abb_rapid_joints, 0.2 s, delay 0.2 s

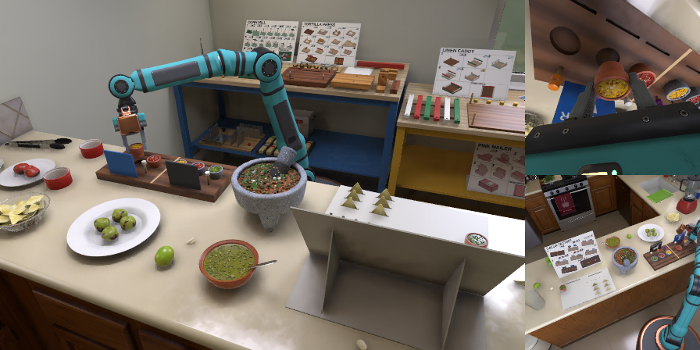R joints 24 10 84 18 85 -87, 735 -225 94, 14 27 -95, -88 47 1, 51. Base. Camera 1301 983 738, -60 -59 -54, -68 73 -5
MoveAbsJ [24.0,10.2,83.5,17.9,85.2,-87.1], vmax, fine, tool0;
g_MoveTo 50.6;
Set_base [0.0,0.0,0.0];

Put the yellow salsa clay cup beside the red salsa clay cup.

MoveAbsJ [24.4,10.5,85.6,17.7,82.9,-88.2], vmax, fine, tool0;
g_MoveTo 40.7;
Set_base [0.0,-0.1,0.0];
